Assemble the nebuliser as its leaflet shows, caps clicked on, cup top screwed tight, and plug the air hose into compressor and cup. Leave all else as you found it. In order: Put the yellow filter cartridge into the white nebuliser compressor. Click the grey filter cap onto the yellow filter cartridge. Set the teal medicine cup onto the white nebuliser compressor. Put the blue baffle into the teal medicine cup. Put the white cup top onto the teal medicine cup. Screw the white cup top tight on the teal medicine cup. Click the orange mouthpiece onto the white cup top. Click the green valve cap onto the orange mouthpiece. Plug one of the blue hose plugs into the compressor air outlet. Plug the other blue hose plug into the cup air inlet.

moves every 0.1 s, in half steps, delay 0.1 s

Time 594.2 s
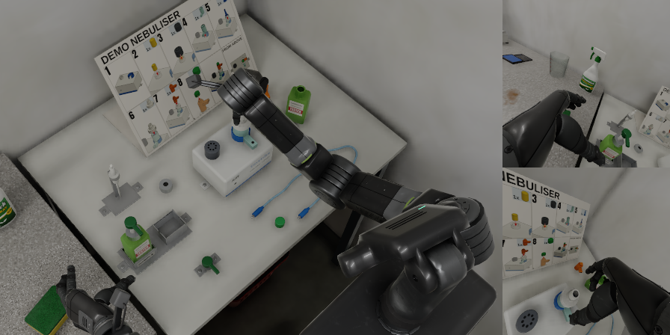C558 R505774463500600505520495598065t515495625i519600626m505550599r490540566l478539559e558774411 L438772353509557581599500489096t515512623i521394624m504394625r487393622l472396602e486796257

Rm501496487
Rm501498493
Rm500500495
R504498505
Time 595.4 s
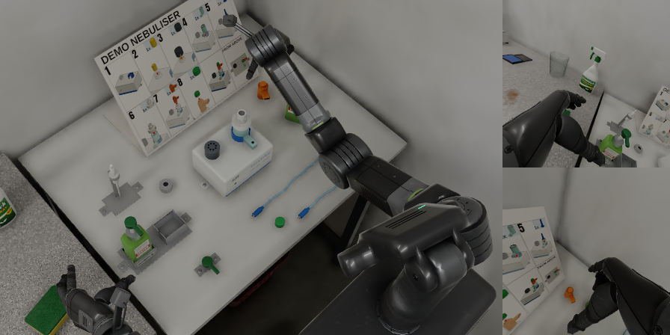C558 R519776502478596516555498584072t515488623i515606624m506543574r490540566l478539559e563767420 L438772353509557581599500489096t515512623i521394624m504394625r487393622l472396602e486796257

R529502540
R510498512
hold
hold
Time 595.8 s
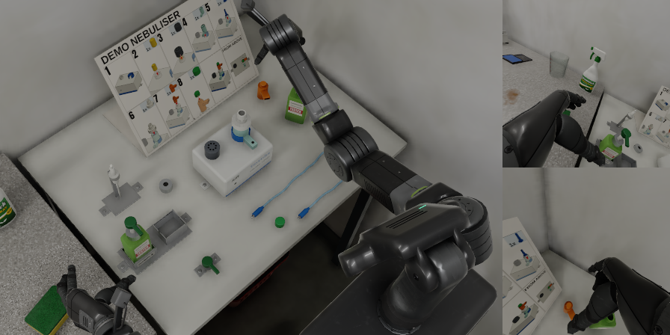C558 R524777510473594521561500579072t515488623i515606624m506543574r490540566l478539559e565764423 L438772353509557581599500489096t515512623i521394624m504394625r487393622l472396602e486796257

hold
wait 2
R504496497
R504494497
hold
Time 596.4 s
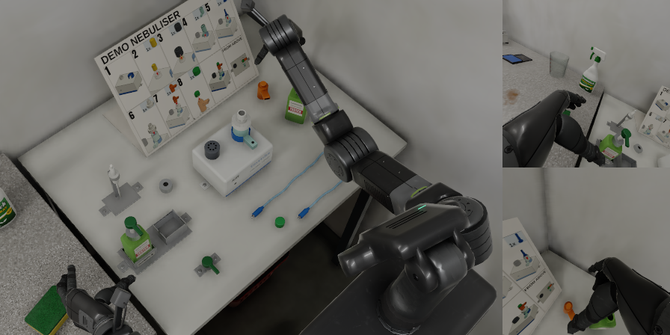C558 R524777510473594521561500579072t515488623i515606624m506543574r490540566l478539559e566765423 L438772353509557581599500489096t515512623i521394624m504394625r487393622l472396602e486796257

hold
hold
R501522498500502500500t500508501i500497501
R500548500t500514502i500492502
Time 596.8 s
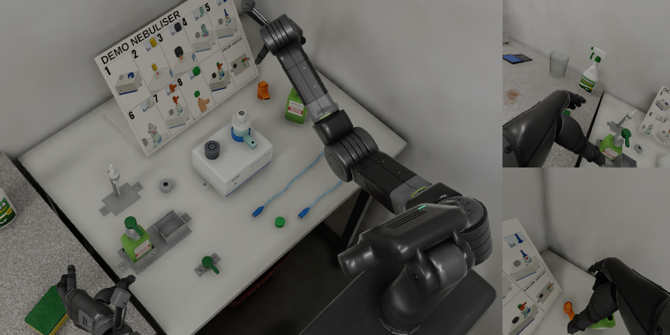C558 R524776510473594521562500579072t515488623i515606624m506543574r490540566l478539559e566765423 L438772353509557581599500489096t515512623i521394624m504394625r487393622l472396602e486796257

R498574499t500516501i500489501
R499582502t500513500i500488500
R497588501t500511500i500489500
R497584501t500512500i500487500
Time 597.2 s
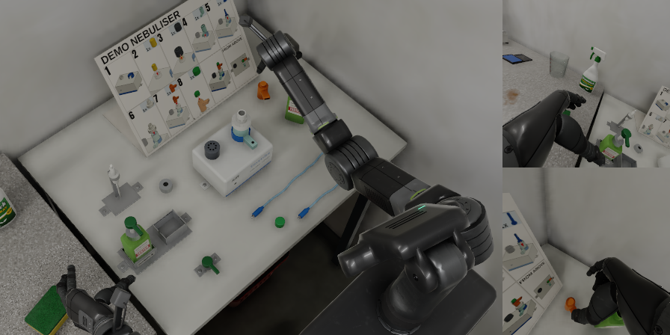C558 R524792511474594521562500578046t515506624i515592625m506543574r490540566l478539559e567769420 L438772353509557581599500489096t515512623i521394624m504394625r487393622l472396602e486796257

R498570499t500508500i500487500
R500550500502500501500t500505500i500488500
R500524500t500503500i500495500
R501508498i500496500
